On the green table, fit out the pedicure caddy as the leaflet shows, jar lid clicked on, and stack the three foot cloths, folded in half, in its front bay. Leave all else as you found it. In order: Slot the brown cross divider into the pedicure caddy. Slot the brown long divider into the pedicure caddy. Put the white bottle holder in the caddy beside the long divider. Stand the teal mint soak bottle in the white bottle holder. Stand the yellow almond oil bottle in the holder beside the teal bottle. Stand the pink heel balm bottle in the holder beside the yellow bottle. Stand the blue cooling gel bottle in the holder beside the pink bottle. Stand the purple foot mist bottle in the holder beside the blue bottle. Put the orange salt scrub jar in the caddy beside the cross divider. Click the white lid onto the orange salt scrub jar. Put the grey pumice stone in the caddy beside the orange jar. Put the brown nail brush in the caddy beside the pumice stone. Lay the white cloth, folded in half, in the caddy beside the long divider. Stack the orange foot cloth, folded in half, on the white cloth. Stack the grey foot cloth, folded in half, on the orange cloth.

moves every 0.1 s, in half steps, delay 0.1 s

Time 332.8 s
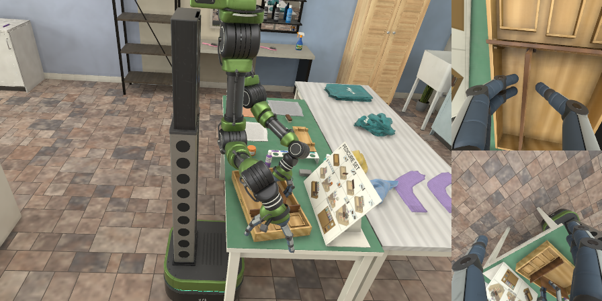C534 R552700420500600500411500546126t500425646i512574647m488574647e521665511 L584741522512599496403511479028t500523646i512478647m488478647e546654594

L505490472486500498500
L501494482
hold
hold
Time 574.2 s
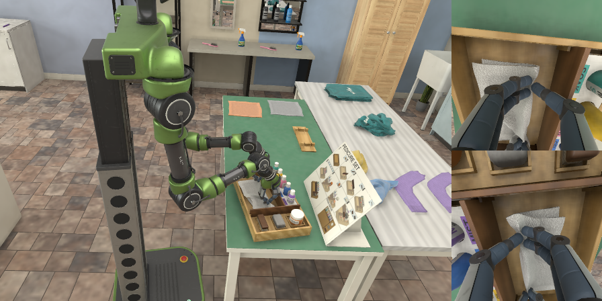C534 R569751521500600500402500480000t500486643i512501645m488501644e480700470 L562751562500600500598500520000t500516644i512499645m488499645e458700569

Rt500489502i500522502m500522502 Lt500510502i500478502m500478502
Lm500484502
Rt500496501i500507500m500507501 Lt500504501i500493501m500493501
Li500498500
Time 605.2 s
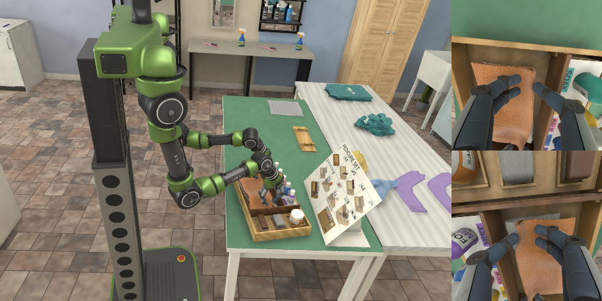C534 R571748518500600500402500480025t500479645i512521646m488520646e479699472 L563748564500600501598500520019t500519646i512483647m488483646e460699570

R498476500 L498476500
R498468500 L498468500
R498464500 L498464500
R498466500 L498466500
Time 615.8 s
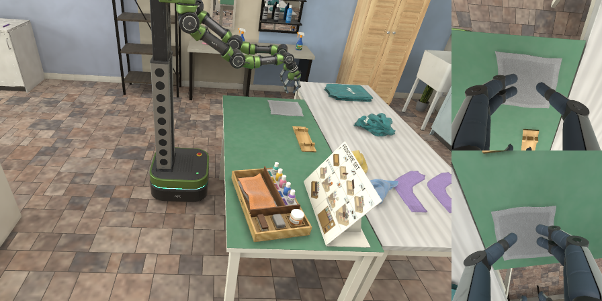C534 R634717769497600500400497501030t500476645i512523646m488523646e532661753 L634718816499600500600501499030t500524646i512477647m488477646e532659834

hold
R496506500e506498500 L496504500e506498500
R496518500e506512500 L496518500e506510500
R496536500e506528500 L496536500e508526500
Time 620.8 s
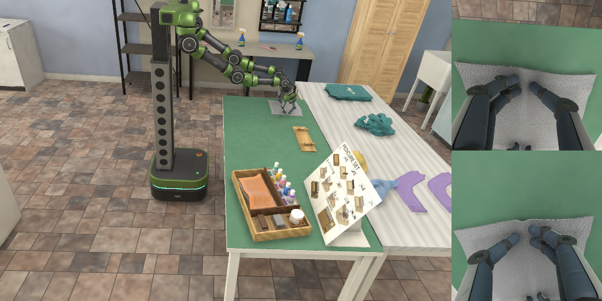C534 R634759769497600500400497501013t500480645i512511647m488511647e534689754 L634759816499600500600501498012t500511646i512479646m488484647e534685834

Rt500501500i500493499m500494500 Lt500494499i500499500
Rt500501500i500498499m500494500 Lt500495498i500504499m500506498
Rm500494499 Lt500489494i500510497m500512496
Rm500493499 Lt500483490i500516495m500517493
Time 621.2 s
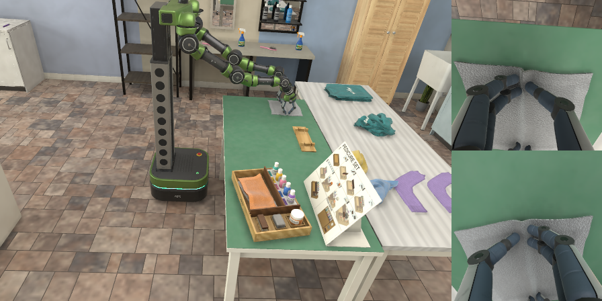C534 R634759769497600500400497502011t500480646i512509648m488507648e534689754 L634759816499600500600501498005t500505645i512480646m488487647e534685834

Rt500508497i500491496m500493496 Lt500483490i500515495m500516493
Rt500515494i500485494m500487494
Rt500521490i500480491m500483490
Rt500518492i500485493m500485492
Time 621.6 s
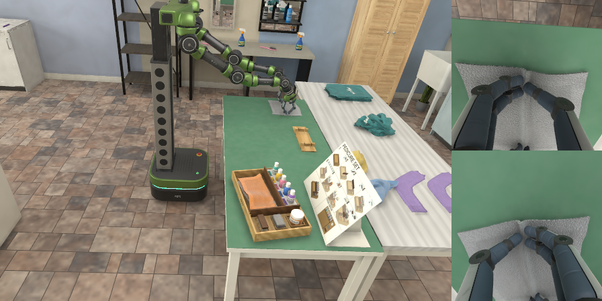C534 R634759769497600500400497501001t500485644i512503645m488503646e534689754 L634759816499600500600501498000t500503643i512487644m488489646e534686834

hold
Rt500516493
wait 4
R496498498 L496496502
R496486498e508478500 L496486502e506480500
R496470498e508460500 L496470502e506462500
R498452498e508442500 L496450502e506444500
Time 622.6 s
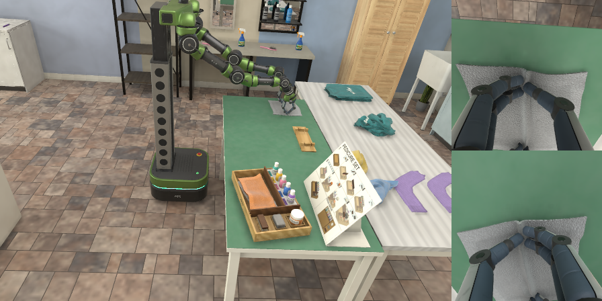C534 R634759769497600500400497501000t500486643i512502645m488502645e534689754 L634759816498600500600502498000t500503643i512487644m488489646e534686834

R496434498e506436500 L496432500e504438500
R494428498e504436500 L494426500e502438500
R494428498e504436500 L494428500m500516494e504436500
R496436498e506432500 L494436502e506434500
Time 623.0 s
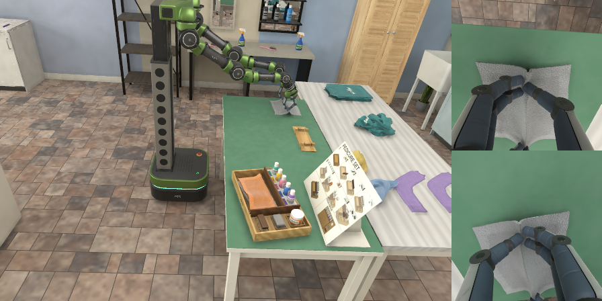C534 R634750769497600500400497501000t500486643i512502645m488502645e533681754 L635750816499600500600501498000t500503643i512487644m488489646e533678834

R496438498e508432500 L496438502e506432500
R496440498e508430500 L496438502e506430500
R496438498e508430500 L496438502e508430500
R496438500e508430500 L494438502e508430500
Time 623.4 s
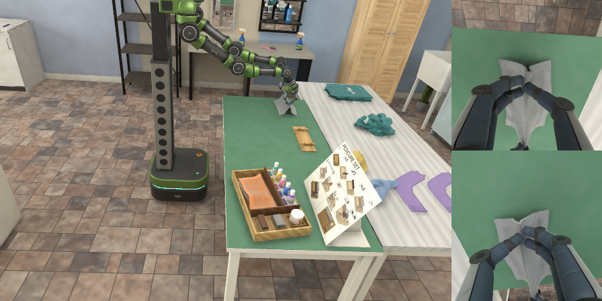C534 R634740769497600500400497501000t500486643i512502645m488502645e533672754 L634740816499600500600501498000t500503643i512487644m488489646e533669834

R496442500e508430500 L494442502e508428500
R496452500e510426502 L494452502e512424498
R496468498 L496468500
hold
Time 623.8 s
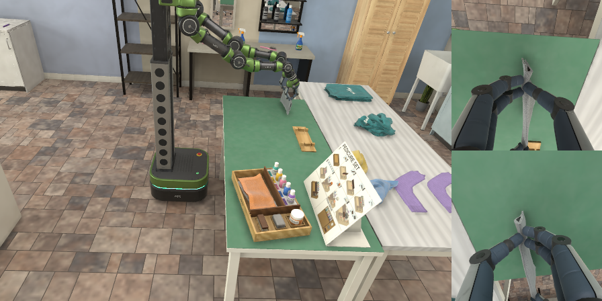C534 R634731769497600500400497501000t500486643i512502645m488502645e533662754 L634731816498600500600502498000t500503643i512487644m488489646e533660834

R496494498
hold
hold
L494496502
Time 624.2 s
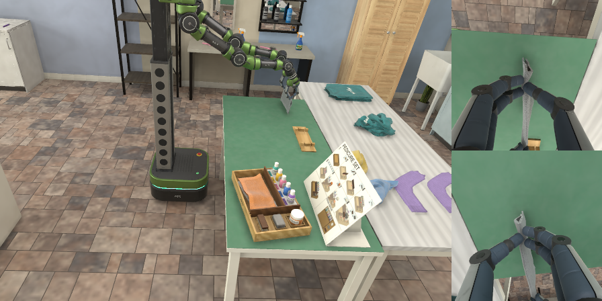C534 R634730769497600500400497501000t500486643i512502645m488502645e534659754 L635729816498600500600502498000t500503643i512487644m488489646e534656834

hold
hold
hold
hold
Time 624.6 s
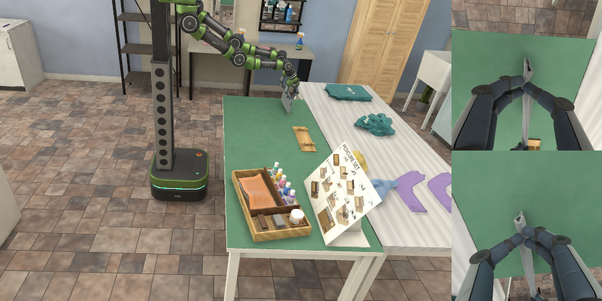C534 R634729769497600500400497501000t500486643i512502645m488502645e534659754 L634729816499600500600501498000t500503643i512487644m488489646e534657834

hold
hold
hold
hold
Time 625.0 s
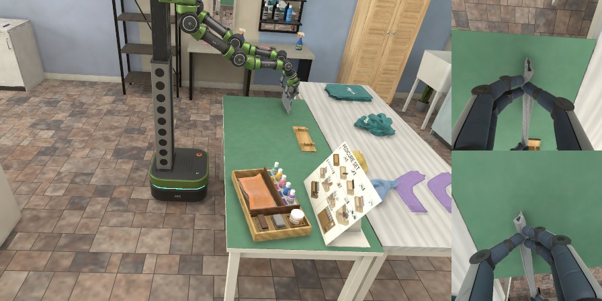C534 R634729769497600500400497501000t500486643i512502645m488502645e534659754 L634729816499600500600501498000t500503643i512487644m488489646e534657834

hold
hold
hold
hold
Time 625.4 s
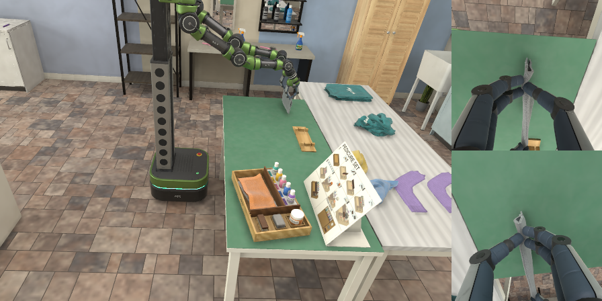C534 R634729769497600500400497501000t500486643i512502645m488502645e534659754 L634729816499600500600501498000t500503643i512487644m488489646e534657834

hold
hold
hold
hold
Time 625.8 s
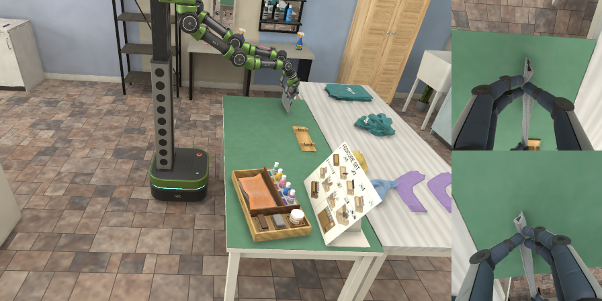C534 R634729769497600500400497501000t500486643i512502645m488502645e534659754 L634729816499600500600501498000t500503643i512487644m488489646e534657834

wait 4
R494492498 L496492502
R494488498 L494488502
R492480500 L492480502
R486474500 L486474502
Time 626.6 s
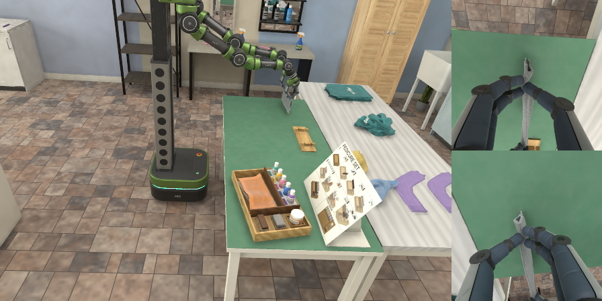C534 R634729769497600500400497501000t500486643i512502645m488502645e533660754 L635729816499600500600501498000t500503643i512487644m488489646e533657834

R476466501 L476466503
R464460501 L464460503
R450458501 L450458503
R438456502 L440456504
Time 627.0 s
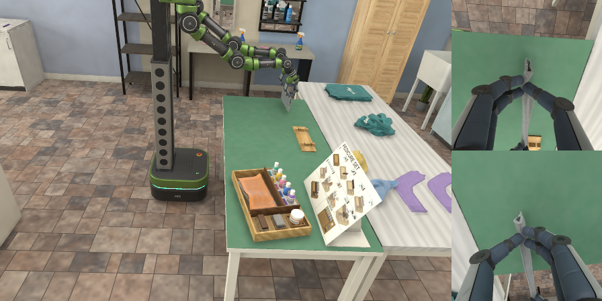C534 R632725769497600500400497501000t500486643i512502645m488502645e530664753 L632724816499600500600501498000t500503643i512487644m488489646e530662834

R426458504 L428458504
R418460504500498500500 L420460506500498500500
R408468504 L410468506
R402474505 L404474507
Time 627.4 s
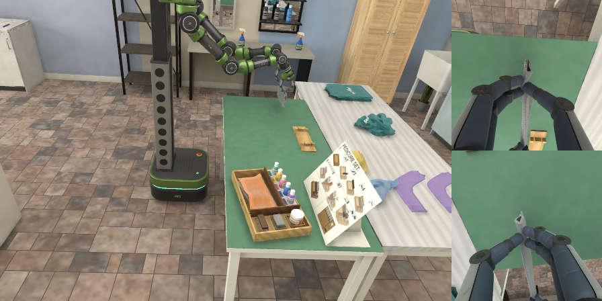C534 R621718770497600500400497501000t500486643i512501645m488502645e521674753 L622718817499600500600501499000t500503643i512487644m488489646e520673835

R396484505500500500500 L398482507
R392490505 L396490507
R390496505500500500500 L392496507502498500500
R388498507500498500500 L390498507
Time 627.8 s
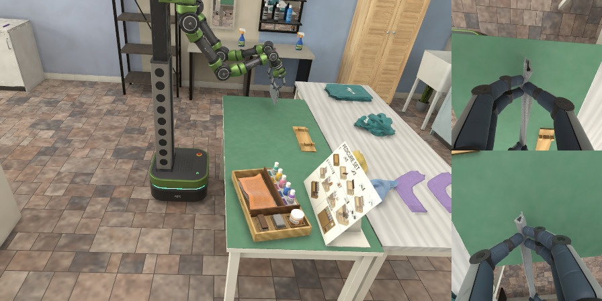C534 R606715771498600500400498501000t500486643i512501645m488502645e508684752 L607715818500600500600500499000t500503643i512487644m488489646e508684837

R388500505 L390498507
R388500505500498500500 L392498509
R390500507 L394500507
R392500507 L396500507
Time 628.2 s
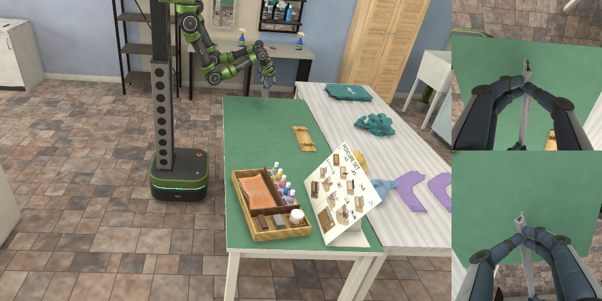C534 R589715772499600501400499500000t500486643i512501645m488502645e495692750 L590714819500600500600500500000t500503643i512487644m488489646e495692839

R398500505498500500500 L402500507500498500500
R404500505 L408500506
R414500504 L416498506
R422498504500498500500 L424498504
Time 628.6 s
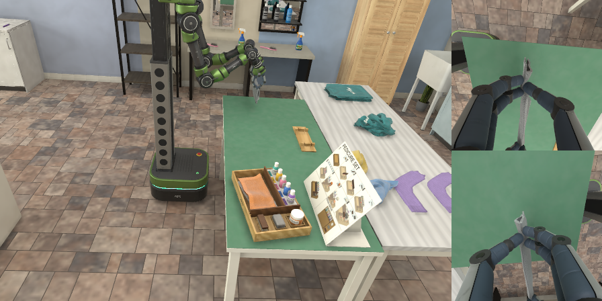C534 R573715773500600500400500499000t500486643i512501645m488502645e482697748 L574714820501600500600499501000t500503643i512487644m488489646e482697842

R434498504 L434500504
R444500503 L446500503
R456500501500500500500 L458500503
R468500501 L470500503
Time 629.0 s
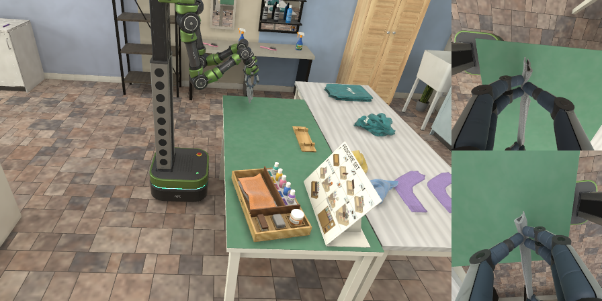C534 R562715773500600500400500499000t500486643i512501645m488502645e473699746 L563714820501600500600499501000t500503643i512487644m488489646e473699844

hold
hold
hold
hold
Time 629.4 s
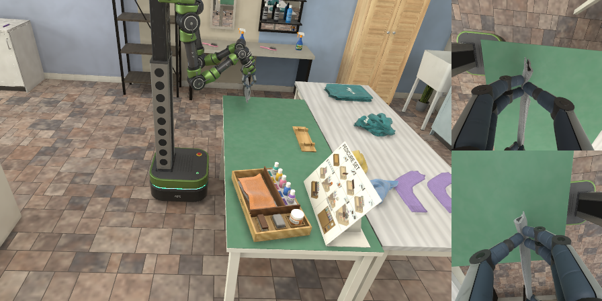C534 R558715774500600500400500499000t500486643i512501645m488502645e470700745 L560715821500600500600500501000t500503643i512487644m488489646e470700845

hold
hold
hold
hold
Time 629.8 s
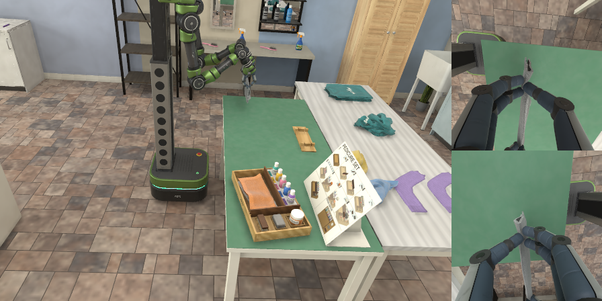C534 R558715774500600500400500499000t500486643i512501645m488502645e470700745 L560715821500600500600500501000t500503643i512487644m488489646e470700845

L498498500
hold
B500498500
B499495501
B499490501
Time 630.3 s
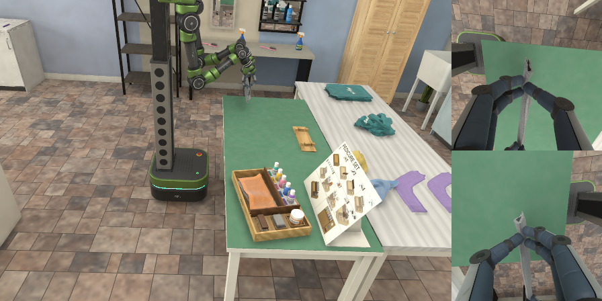C534 R558715774500600500400500499000t500486643i512501645m488502645e470700744 L560715821500600500600500501000t500503643i512487644m488489646e470700844

B499485501
B498480502
B497477503
B497473503
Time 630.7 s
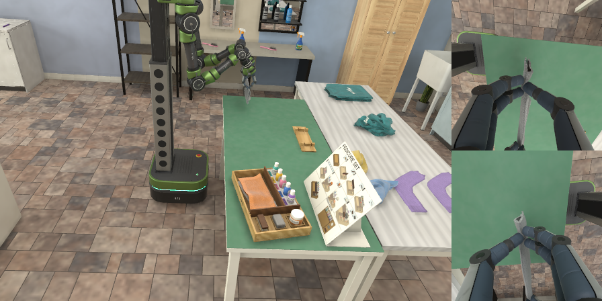C534 R557715768500600500400500498000t500486643i512501645m488502645e469700739 L559715816500600500600500502000t500503643i512487644m488489646e469700839

B497469503
B497464504
B496461504
B496457505
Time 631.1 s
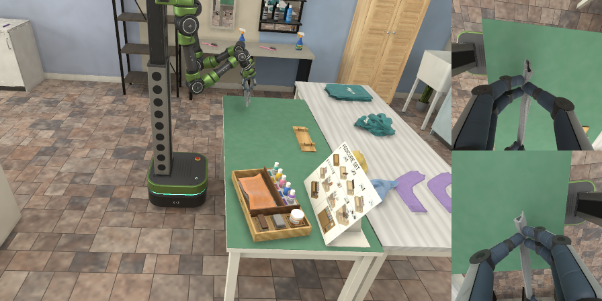C534 R556715756500600500400500497000t500486643i512501645m488502645e469700726 L558715804500600500600500503000t500503643i512487644m488489646e468700826

B495454505
B495450505
B494447506
B495444506
